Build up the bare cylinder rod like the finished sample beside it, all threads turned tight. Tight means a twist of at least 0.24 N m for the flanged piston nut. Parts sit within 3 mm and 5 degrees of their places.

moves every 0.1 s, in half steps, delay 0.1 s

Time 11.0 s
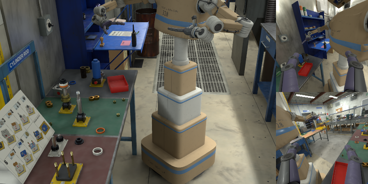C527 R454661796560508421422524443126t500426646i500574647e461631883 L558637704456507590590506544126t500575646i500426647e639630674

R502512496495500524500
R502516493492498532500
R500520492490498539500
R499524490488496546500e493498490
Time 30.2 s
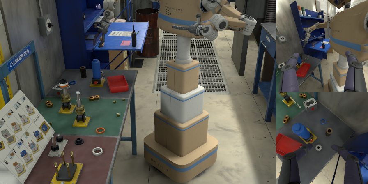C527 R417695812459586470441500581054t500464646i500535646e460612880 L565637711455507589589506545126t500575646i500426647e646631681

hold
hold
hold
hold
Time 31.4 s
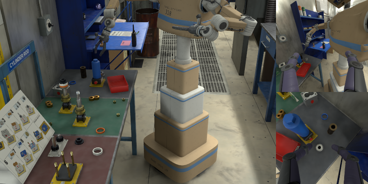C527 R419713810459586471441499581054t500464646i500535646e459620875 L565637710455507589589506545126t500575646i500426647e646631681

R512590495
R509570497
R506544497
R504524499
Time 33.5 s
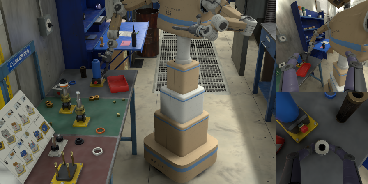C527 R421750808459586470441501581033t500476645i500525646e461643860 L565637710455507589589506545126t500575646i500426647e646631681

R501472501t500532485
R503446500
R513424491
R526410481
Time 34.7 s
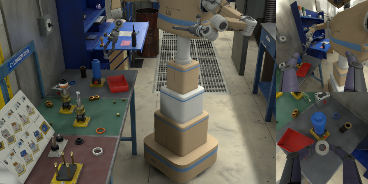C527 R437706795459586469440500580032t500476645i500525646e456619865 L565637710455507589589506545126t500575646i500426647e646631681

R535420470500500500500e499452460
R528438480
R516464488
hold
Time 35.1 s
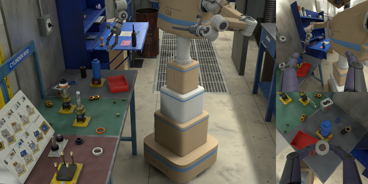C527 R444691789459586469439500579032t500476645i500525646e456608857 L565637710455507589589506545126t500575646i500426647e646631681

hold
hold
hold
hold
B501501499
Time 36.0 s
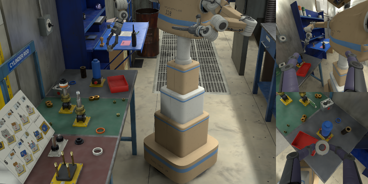C527 R444691787459586470440500580032t500476645i500525646e457608854 L564637707456507589590506544126t500575646i500426647e645631677

B516523490
B519528488
B522532486
L504498502 B525536483
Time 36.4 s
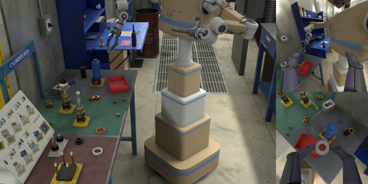C527 R444691778458586471443500582032t500476645i500525646e460608845 L562637694459507591591506541126t500575646i500426647e642631661

B528539482
B531544480
B533547479
B535549478
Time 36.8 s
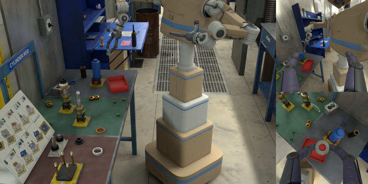C527 R445691764457586473448500585032t500476645i500525646e464608830 L557637674464507593593505536126t500575646i500426647e636631637

B538553476
B539555475
B541557474
B542559473
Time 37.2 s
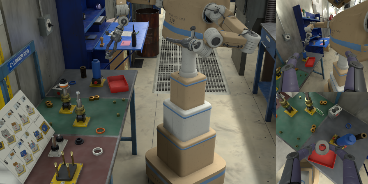C527 R444691746455586477454500589032t500476645i500525646e468608811 L550637648471507595596506529126t500575646i500426647e625631606

B544562471
B544561472
B546563471
B546564471
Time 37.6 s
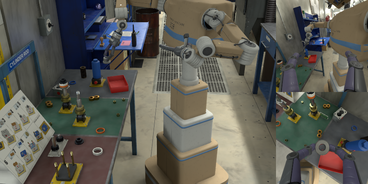C527 R441691726453586480461500592032t500476645i500525646e470608788 L539637619479507597598506521126t500575646i500426647e610631571

B545563471
B545562472
B545563472
B545562472
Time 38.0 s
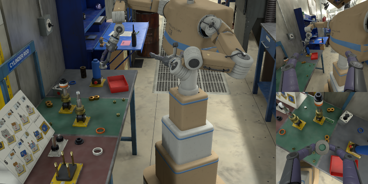C527 R437691705452586484469500595032t500476645i500525646e471608765 L525637590487507599599506513126t500575646i500426647e593631536

B543560472
B542559473
R503496506 B541559473
B539555475
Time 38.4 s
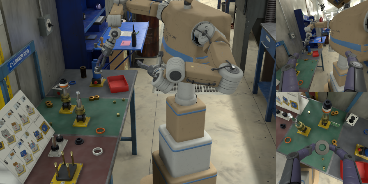C527 R432691688451586488476500597032t500476645i500525646e471608748 L512637568494507600600506506126t500575646i500426647e578631513

B537552476
B536550477
B533546479
B531543481
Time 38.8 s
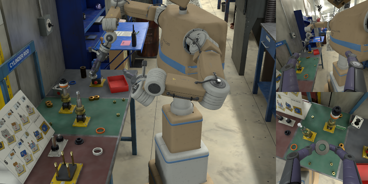C527 R426691672450586491483500598032t500476645i500525646e469608729 L498637546501507600600506499126t500575646i500426647e560631487

B528540482
B525536484
B522531485
B519527487
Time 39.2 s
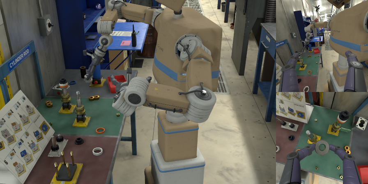C527 R420691659450586494488500599032t500476645i500525646e466608712 L485637530506507600600506493126t500575646i500426647e541631464

B516523490
B513519492
B510514494
B506509496
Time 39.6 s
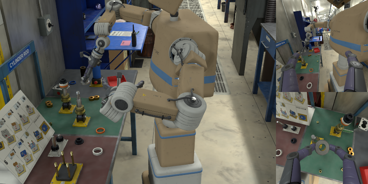C527 R418691653449586495491500600032t500476645i500525646e464608705 L479637522509507599599506491126t500575646i500426647e533631455

B503504498
hold
hold
hold
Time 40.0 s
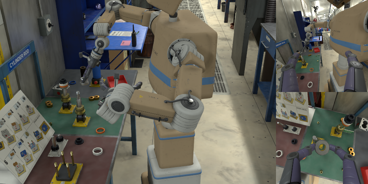C527 R417691653449586495491500600032t500476645i500525646e464608704 L478637522509507599599506491126t500575646i500426647e532631454

hold
hold
hold
hold
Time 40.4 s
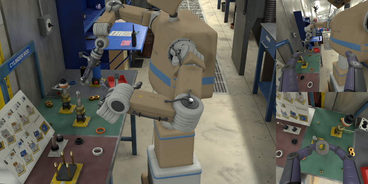C527 R417691653449586496491500600032t500476645i500525646e464608704 L478637522509507599599506491126t500575646i500426647e532631454

hold
R488504487
R470512471
R459516459
R460516460
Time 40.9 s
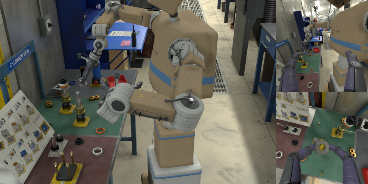C527 R413693649450586496491500600032t500476645i500525646e460610698 L478637522509507599599506491126t500575646i500426647e532631454

R477516475
R490516490
R500516500
R503518503
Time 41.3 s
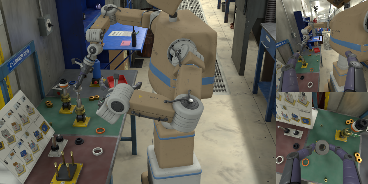C527 R408697644450586496491500600032t500476645i500525646e458613694 L478637522509507599599506491126t500575646i500426647e532631454

R503532503
R503544503
R501544501
R501536501t500524491i500464483
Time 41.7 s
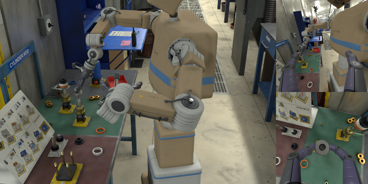C527 R408705644450586496491500600032t500476645i500525646e457618693 L478637522509507599599506491126t500575646i500426647e532631454

R503522503t500508498i500486497
R503510503t500499500i500501500
Rt500497500i500503500
Rt500496500i500505500
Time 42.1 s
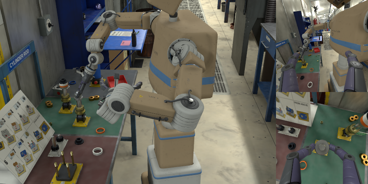C527 R408710644449586496491500600035t500474646i500526646e457620693 L478637522509507599599506491126t500575646i500426647e532631454

Rt500492500i500508500
hold
Rt500496500i500504500
R504494502
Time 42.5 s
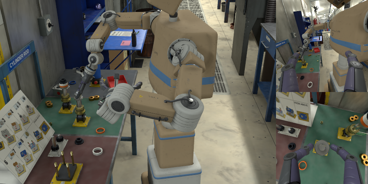C527 R408710644449586496491500600051t500466646i500533646e457620693 L478637522509507599599506491126t500575646i500426647e532631454

R503470503
R504446502
R510442496500498500500
R520454487501494499500t500494500i500506500
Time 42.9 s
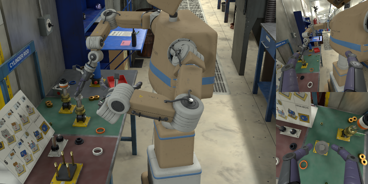C527 R408703644449586495491500600052t500466646i500534646e458616694 L478637522509507599599506491126t500575646i500426647e532631454

R536478472500490497500
R553500457500486497500
R570522443500480494500e484506465
R577534436500478494500
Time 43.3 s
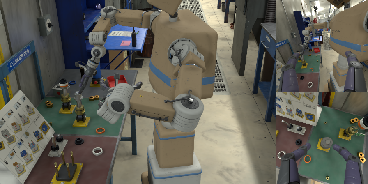C527 R415700638451587492484500599062t500460646i500539646e457614692 L478637522509507599599506491126t500575646i500426647e532631454

R579552435500476494500
R571566442502478496500
R560582453500482497500
R547594465500488497500
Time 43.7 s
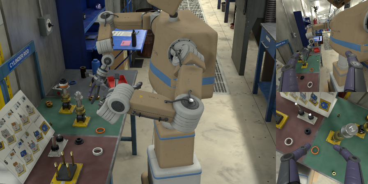C527 R432712624456589485467500594063t500460646i500539646e453624680 L478637522509507599599506491126t500575646i500426647e532631454

R532604479499492499500
R520604487499494499500
R512584495
R506558500
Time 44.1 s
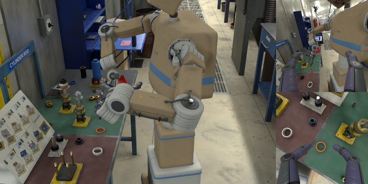C527 R438734619458589483462500592063t500460646i500540646e456639676 L478637522509507599599506491126t500575646i500426647e532631454

R501534501
R501518501
R503508503
hold
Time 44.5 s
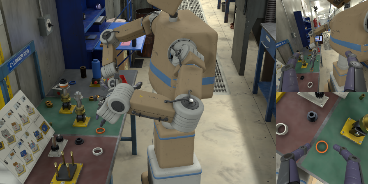C527 R438740619458589483462500592063t500460646i500540646e457642676 L478637522509507599599506491126t500575646i500426647e532631454

hold
R500498503
hold
R501498501
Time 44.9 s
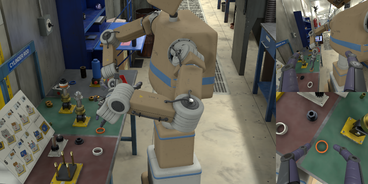C527 R438741619458589483462500592063t500460646i500540646e457642676 L478637522509507599599506491126t500575646i500426647e532631454

R501500501
R504520502
R503542503501498501500
R503550503
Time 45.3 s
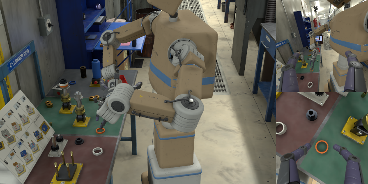C527 R438744619458589483462500592063t500460646i500540646e457643675 L478637522509507599599506491126t500575646i500426647e532631454

R503544503
R504532502
R503522503t500506500i500494500
R501514501t500512500i500488500
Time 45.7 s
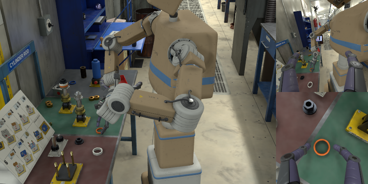C527 R438753619458589483461499592061t500461646i500539646e460650672 L478637522509507599599506491126t500575646i500426647e532631454

R501508501t500508500i500492500
Rt500503500i500494500
Rt500506499i500489498
hold
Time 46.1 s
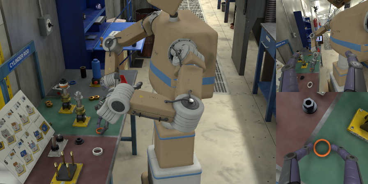C527 R438754619458589483461500592046t500468646i500531646e460650672 L478637522509507599599506491126t500575646i500426647e532631454

Rt500507499
R503498506500500500500
R503476506
R500448508500502500500
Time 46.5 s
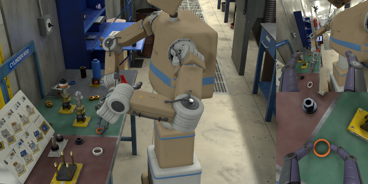C527 R438753619458589482461500592045t500469646i500530646e460649673 L478637522509507599599506491126t500575646i500426647e532631454

R491424517500506500500
R485412528500508500500
R477404537500512500500
R473398544500514500500
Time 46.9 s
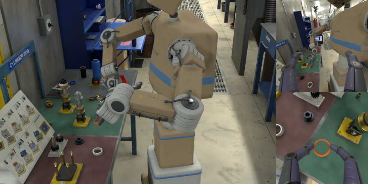C527 R435736624457589484466500594045t500469646i500530646e457639680 L478637522509507599599506491126t500575646i500426647e532631454

R471398548500516500500e490424534
R470398550500516500500e495422532
R470400550501516499500
R470398550501516499500
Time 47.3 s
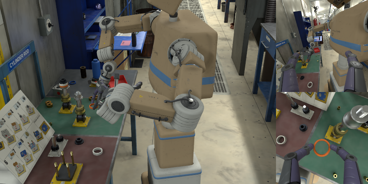C527 R429718632455589488475501597045t500469646i500530646e456627686 L478637522509507599599506491126t500575646i500426647e532631454

R470402553501516499500
R471408551501516499500
R476436542500514500500
R483460532501510501500
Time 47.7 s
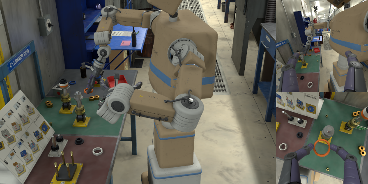C527 R422698642455589493486501599045t500469646i500530646e459612695 L478637522509507599599506491126t500575646i500426647e532631454

R489480521501506501500
R494488514500504500500
R497494508
hold
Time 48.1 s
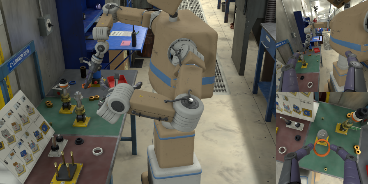C527 R420696645455589495489501599045t500469646i500530646e459610697 L478637522509507599599506491126t500575646i500426647e532631454

hold
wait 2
R480504499
R458512498
R443518498
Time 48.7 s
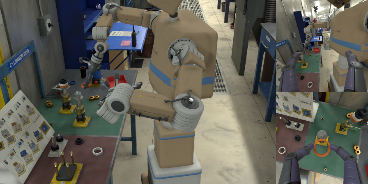C527 R417696645455589495489500599045t500469646i500530646e459611696 L478637522509507599599506491126t500575646i500426647e532630454

R448518497
R463520499
R484524501
R497524503
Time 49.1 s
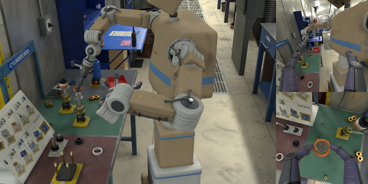C527 R408701644455589495489500599045t500469646i500530646e457615693 L478637522509507599599506491126t500575646i500426647e532630454

R503524503
R503524503
R503522503
R503524500
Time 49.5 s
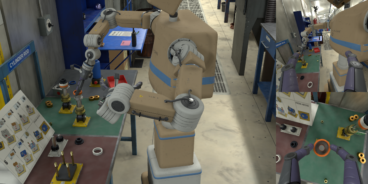C527 R408707644455589495489500599045t500469646i500530646e457618693 L478637522509507599599506491126t500575646i500426647e532630454

R503524500t500506499i500494499
R503518503t500502500i500498500
R503510503t500499500i500501500
Rt500496500i500503500
